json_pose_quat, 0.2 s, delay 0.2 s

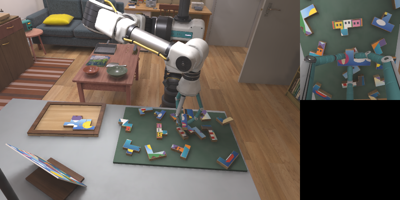R 484 63 75, 0 1 -100, -90 43 0, 29, tips 0 -20 199, 18 10 199, -19 11 199. Base. Camera 1127 24 615, -81 -13 -58, -18 98 4
{"arm": {"position": [0.484, 0.063, 0.075], "rotation": [0.003, -0.535, 0.845, 0.004], "gripper": 0.029, "thumb": [0.000, -0.020, 0.199], "index": [0.018, 0.010, 0.199], "middle": [-0.019, 0.011, 0.199]}, "base": [0.000, 0.000, 0.000]}

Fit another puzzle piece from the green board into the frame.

{"arm": {"position": [0.510, -0.074, 0.075], "rotation": [0.001, -0.352, 0.936, 0.000], "gripper": 0.025, "thumb": [0.000, -0.019, 0.199], "index": [0.017, 0.011, 0.199], "middle": [-0.016, 0.010, 0.199]}}
